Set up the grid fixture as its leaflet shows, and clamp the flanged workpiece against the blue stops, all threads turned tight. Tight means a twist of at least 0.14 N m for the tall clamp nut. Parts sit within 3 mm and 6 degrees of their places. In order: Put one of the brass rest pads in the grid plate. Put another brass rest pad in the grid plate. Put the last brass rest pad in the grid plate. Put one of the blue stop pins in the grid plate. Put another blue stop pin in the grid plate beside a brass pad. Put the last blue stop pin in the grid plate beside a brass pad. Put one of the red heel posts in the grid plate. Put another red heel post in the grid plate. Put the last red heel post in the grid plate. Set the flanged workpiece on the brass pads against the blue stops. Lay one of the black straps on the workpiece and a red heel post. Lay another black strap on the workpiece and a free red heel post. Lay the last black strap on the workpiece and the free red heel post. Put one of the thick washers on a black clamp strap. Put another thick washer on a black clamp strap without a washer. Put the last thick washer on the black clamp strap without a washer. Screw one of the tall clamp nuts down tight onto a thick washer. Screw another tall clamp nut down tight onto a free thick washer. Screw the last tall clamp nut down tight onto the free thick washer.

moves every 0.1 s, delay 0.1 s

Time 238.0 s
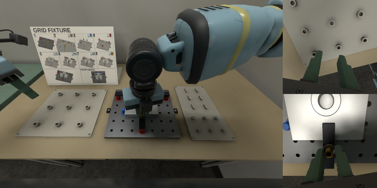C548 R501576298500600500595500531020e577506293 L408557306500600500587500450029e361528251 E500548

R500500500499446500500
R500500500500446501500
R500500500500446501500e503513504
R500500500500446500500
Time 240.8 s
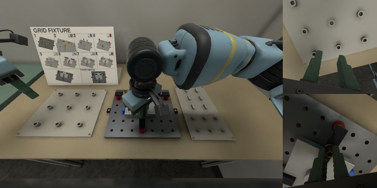C548 R501576298500600500420500441012e578524298 L408557306500600500587500450029e361528251 E500548

R500500501500554499500e499490498
R501500501501555499500
R501500501501555499500e500488497
R501500501500554499500
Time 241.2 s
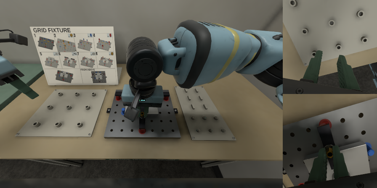C548 R501576298500600500401500516012e578521298 L408557306500600500587500450029e361528251 E500548

R501500501500555499500e499488497
R502500501500555499500
R502500501500555498500
R502500501500555498500e499486496
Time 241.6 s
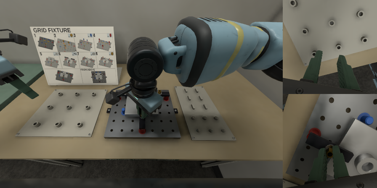C548 R501576298499600500443499582012e579516296 L409557306500600500587500450029e361528251 E500548

R502500500500555498500
R502500500500555499500
R502500500500555499500e498488496
R502500500499555499500
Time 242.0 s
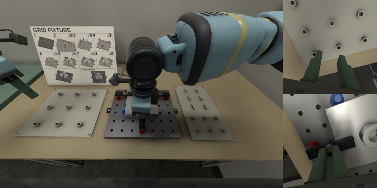C548 R501576298499600500520500598012e578512295 L409557306500600500587500450029e361528251 E500548

R502500499499555499500e497484494
R502500499499554498500
R502500499499554498500
R502500499500555499500e496486494
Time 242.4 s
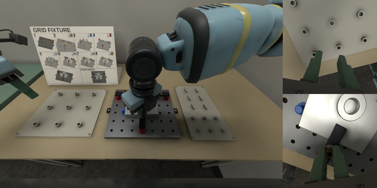C548 R501576298500600500584500554012e577506293 L409557306500600500587500450029e361528251 E500548

R502500499500555499500
R502500499500554499500e494483492
R502500499500555499500
R501501499499555499500e492482491
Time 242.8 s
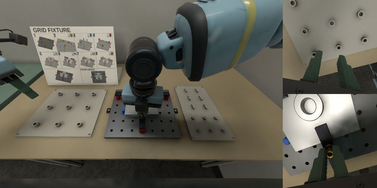C548 R501576299499600500597501477012e575500290 L408557306500600500587500450029e361528251 E500548

R501501499499555499500
R501501499500555499500
R501501499500553499500e490483489
R501501499500535499500
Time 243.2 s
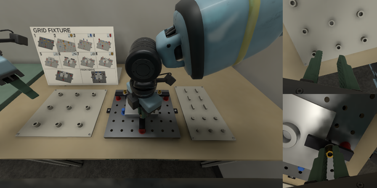C548 R501576298499600500550501413012e572493286 L408557306500600500587500450029e361528251 E500548

R501500499500515499500
hold
hold
R500500500499499499510
